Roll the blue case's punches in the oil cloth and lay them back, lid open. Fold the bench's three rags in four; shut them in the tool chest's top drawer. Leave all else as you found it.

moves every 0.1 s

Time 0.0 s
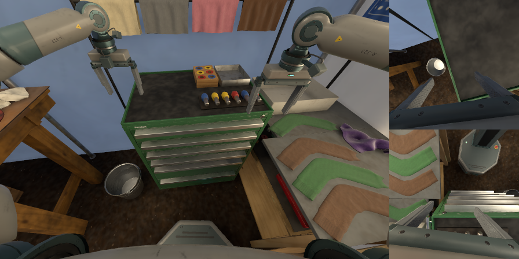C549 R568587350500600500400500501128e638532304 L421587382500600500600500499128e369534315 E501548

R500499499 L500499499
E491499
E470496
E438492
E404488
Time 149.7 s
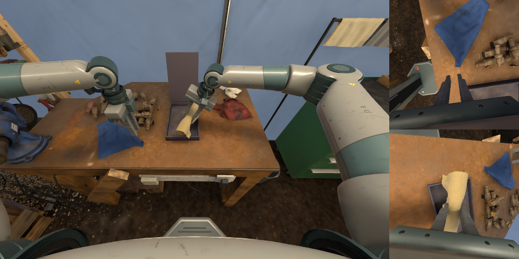C550 R489624374458591509413458526034e595554336 L434615342500600500500500600022e358540303 E500550

R472498519505481511500
R472499518505481511500
R474501516504483510500
R477504514503486509500
R481508510502490506500e480518503
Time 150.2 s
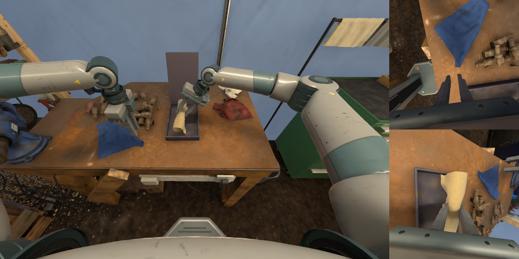C550 R478625381445584501416445503034e588563337 L434615342500600500500500600022e358540303 E500550

R486512506e482513503
R490512503
R494511501
R497506500
hold
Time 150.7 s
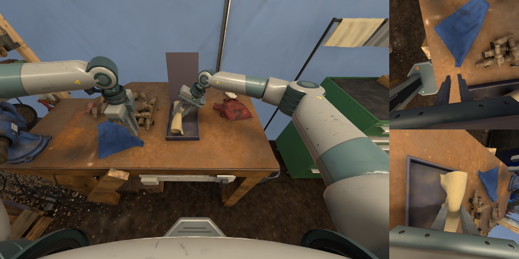C550 R474631383443582499418443499034e584567338 L434615342500600500500500600022e358540303 E500550

R500499499
hold
hold
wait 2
R502499498500500501500
R501502498
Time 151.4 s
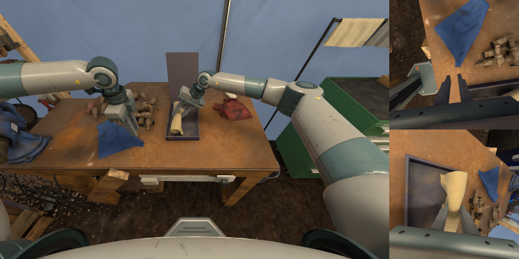C550 R473631384443582499418443499034e583567338 L434615342500600500500500600022e358540303 E500550

R501505499
R501507499
R502508499
R504508498
R507507498500500501500
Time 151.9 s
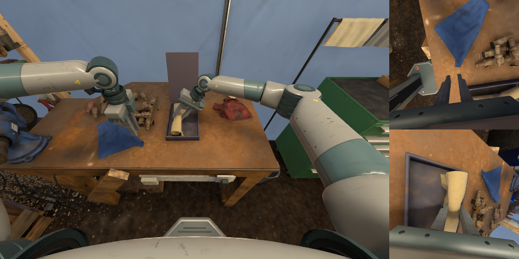C550 R473635384443582499418443499034e583570337 L434615342500600500500500600022e358540303 E500550

R510505498
R512504498
R513503499
R514503499500500500500
R515504499500500499500
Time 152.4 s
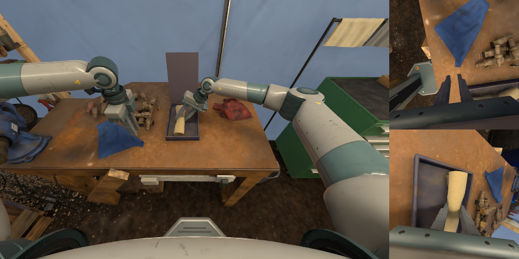C550 R478638384442582499418442499034e586572336 L434615342500600500500500600022e358540303 E500550

R515504498500500497500
R515504498500500496500
R514503498501500494500
R514503498501500493500
R512502498500500492500
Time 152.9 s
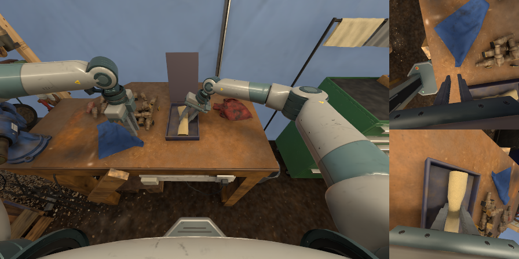C550 R483640383448586500414448499034e588570336 L434615342500600500500500600022e358540303 E500550

R511502498500500491500
R508502498500500490500
R507501498500500489500
R505500499500500488500
R506500499500500488500
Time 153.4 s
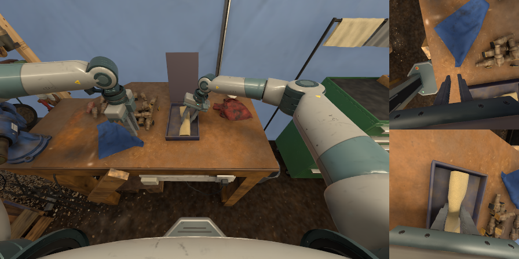C550 R485642383461592499408461499034e584566338 L434615342500600500500500600022e358540303 E500550

R505500499501500488500
R506500499501500488500
R505500498501500488500
R505499499500500488500
R505500499500500489500
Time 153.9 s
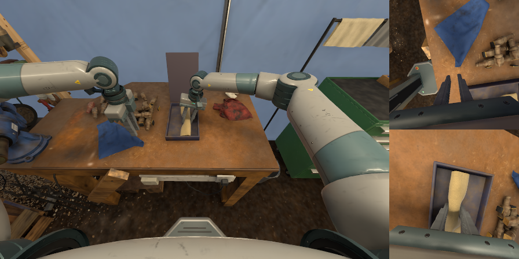C550 R487642383476597500403476498034e576561340 L434615342500600500500500600022e358541304 E500550

R505500499500500491500
hold
hold
R502498499
hold
hold
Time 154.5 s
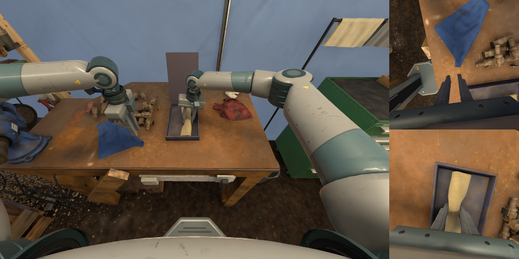C550 R488643383482598500402482498034e572559341 L434615342500600500500500600022e358540304 E500550

hold
R501499499
R501500499
hold
R501501498500500499500
hold
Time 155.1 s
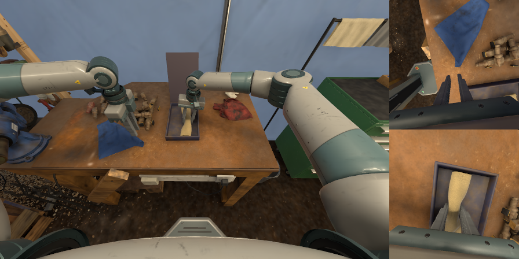C550 R488644384482598500402482498034e572559341 L434615342500600500500500600022e358540304 E500550

R501501498
R501497499500500500500
hold
hold
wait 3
R501497499500500500522
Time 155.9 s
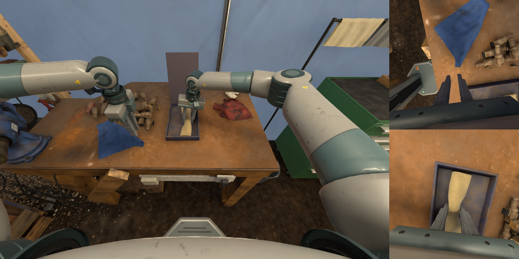C550 R488643383483598500402483498034e571559341 L434615342500600500500500600022e358540304 E500550

R501499498
hold
R501501498
hold
hold
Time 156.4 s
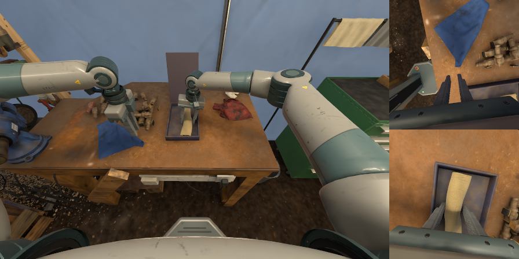C550 R488644384483599500402483498056e571559341 L434615342500600500500500600022e358541304 E500550

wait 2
R502495499
R502490499
R503483499
R504477499
R505473499
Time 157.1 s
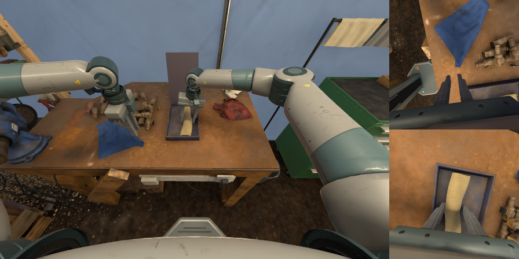C550 R488640383483599500402483498056e572557341 L434615342500600500500500600022e358541304 E500550

R506472499499501500500
R505473499499503500500
R505476498499507500500
R504481498499512500500
R504484498498517499500
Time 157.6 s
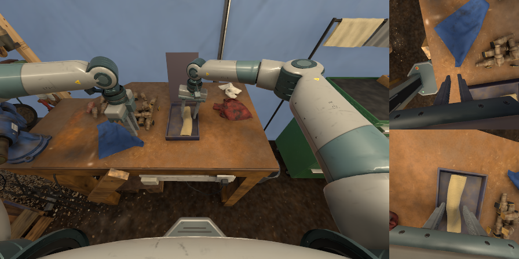C550 R490630383483599500402483504056e574552341 L434615342500600500500500600022e358541304 E500550

R504488498497521499500
R504490498497523499500
R504490498497524499500
R505490498497525499500
R505490498497525499500
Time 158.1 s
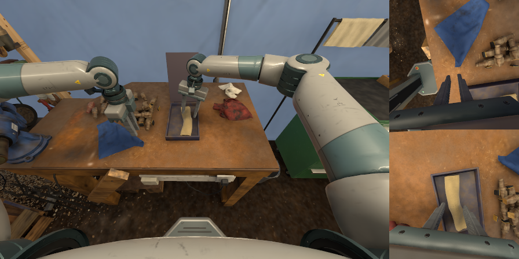C550 R491627383484599501406485530056e575548341 L434615342500600500500500600022e358541304 E500550

R505491498497525499500
R504491498497525499500
R504491498497525499500
R504491498497525498500
R504491498497525498500e495489500
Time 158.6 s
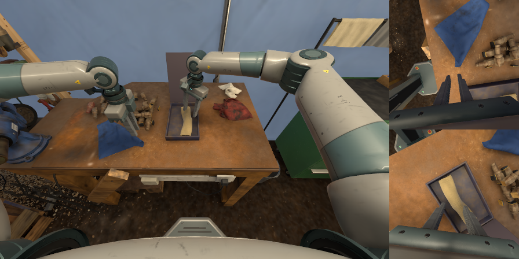C550 R492624383486599502421488560056e575545341 L434615342500600500500500600022e358541304 E500550

R504491498497525498500
R504491498497525499500
R504490497497525499500
R504490497497524499500
R505491497497524499500
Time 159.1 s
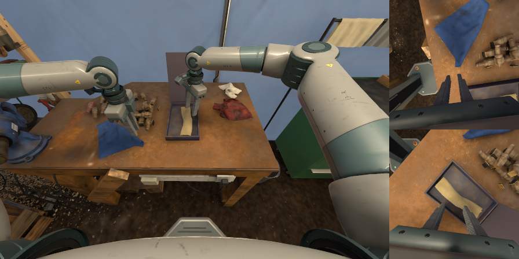C550 R493620383489599502445492583056e575541340 L434615342500600500500500600022e358541304 E500550

R504491498497525499500
R504491498497525499500
R504490498497525499500
R504490497497525499500
R504491497497524498500
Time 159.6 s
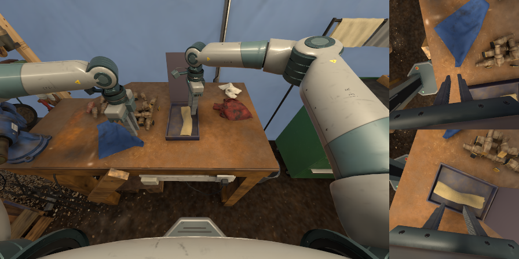C550 R494617382491600501478497598056e574538340 L434615342500600500500500600022e358540304 E500550

R504492497497521499500
R503494498498517499500
hold
R502497499
R501498499500502500500
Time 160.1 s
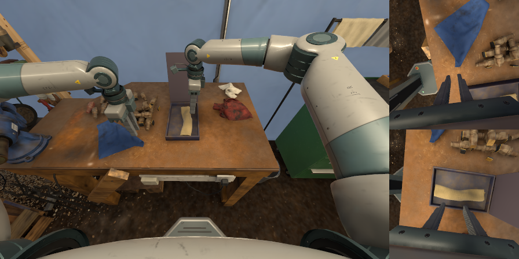C550 R495615382493600500499500600056e574536340 L434615342500600500500500600022e358541304 E500550

hold
hold
hold
B500498500
B501492500
B501483500
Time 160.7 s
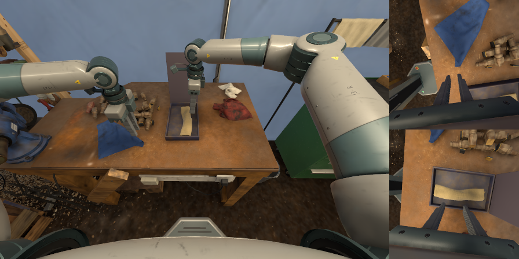C550 R495615382493600500500500600056e575536340 L434615342500600500500500600022e359540304 E500550

R504499499 B502473500
B503463500
B504455499
B504448499
B504442499
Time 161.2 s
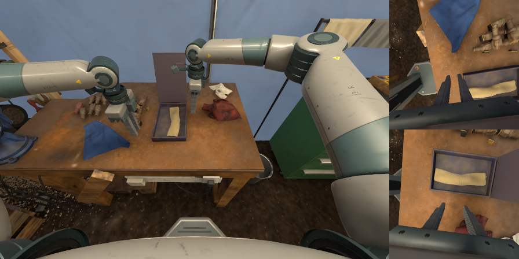C550 R496615382493600500500500600056e578536340 L435615342500600500500500600022e362540304 E500550

B505437500
B505433500
B506430500
B506428499
B506427499
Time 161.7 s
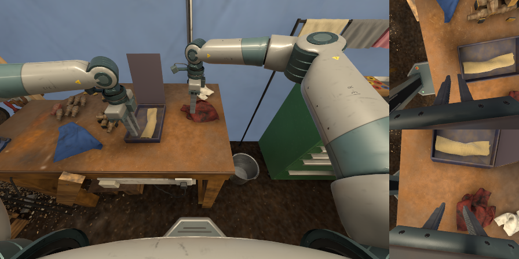C550 R496615382493600500500500600056e574536340 L434615342500600500500500600022e359540304 E500550

B505428499
B505430499
B505434499
B505439500
B504444500
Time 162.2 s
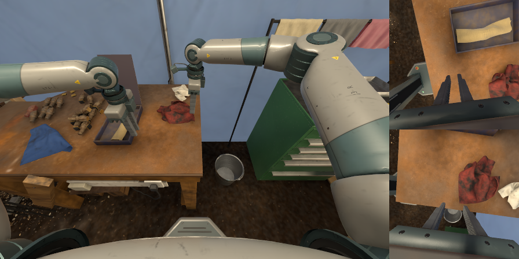C550 R495615382493600500500500600056e576536340 L434614342500600500500500600022e361541304 E500550

B504451499
B503458499
B503467500
B502476500
B501485500
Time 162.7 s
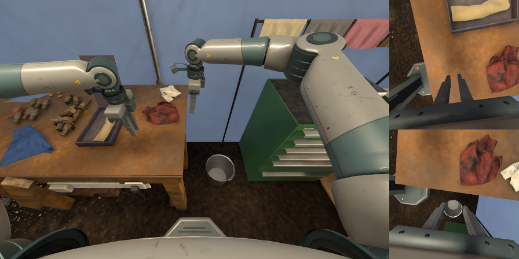C550 R495615382492600500500500600056e574536340 L433614342500600500500500600022e358540304 E500550

hold
hold
hold
hold
hold
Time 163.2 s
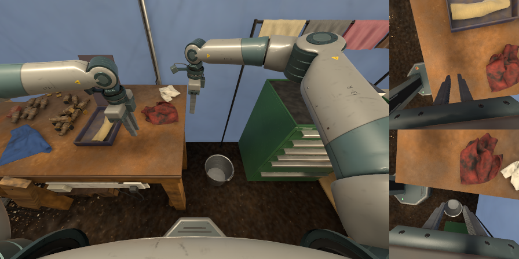C550 R495615382493600500500500600056e574536340 L434615342500600500500500600022e359541304 E500550

hold
hold
hold
hold
E503500
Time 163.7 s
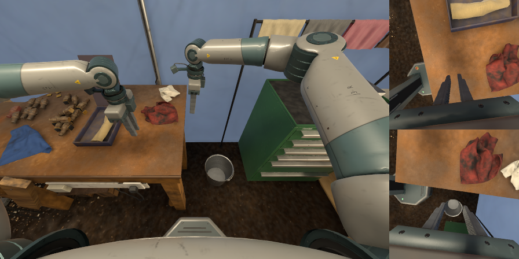C550 R495615382493600500500500600056e574536340 L434615342500600500500500600022e358541304 E500550

E520500
R502499499 E546500
E567500
E569500
E549500
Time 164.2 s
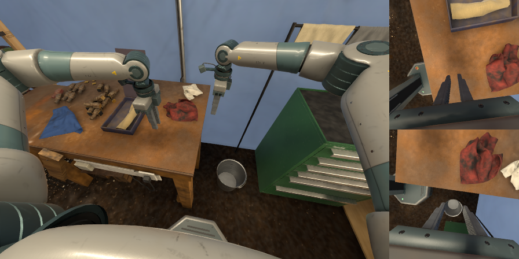C550 R528615379493600501522500598056e596536321 L460615353500600500522500598022e377540333 E513550

hold
hold
hold
hold
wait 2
R498501500500504500482
